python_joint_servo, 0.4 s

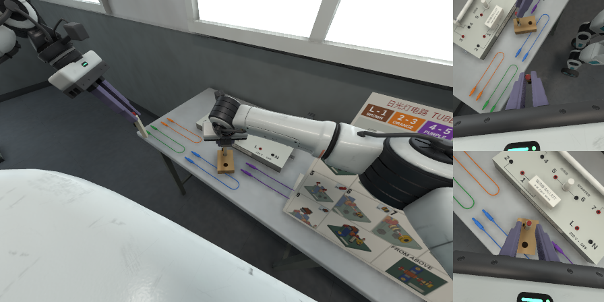R joints 84 -14 -95 70 -120 70 63, 502 208 121, 43 22 -87, 46 -89 0, 32. L joints 104 98 -86 102 -67 94 -53, 364 453 263, 20 -37 -91, -88 -47 0, 13. Torso joints 385. Base. Head 25 50. Camera 140 33 549, 58 27 -77, 42 -91 0
right.servo_j([1.464, -0.251, -1.657, 1.222, -2.100, 1.228, 1.102])
right.gripper.move(0.032)
left.servo_j([1.810, 1.709, -1.495, 1.782, -1.170, 1.635, -0.933])
left.gripper.move(0.013)
torso.move(0.385)
base.move(0.000, 0.000, 0.000)
head.move(0.436, 0.872)

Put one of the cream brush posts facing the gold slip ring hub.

right.servo_j([1.416, -0.291, -1.685, 1.112, -2.116, 1.165, 1.057])
left.gripper.move(0.000)
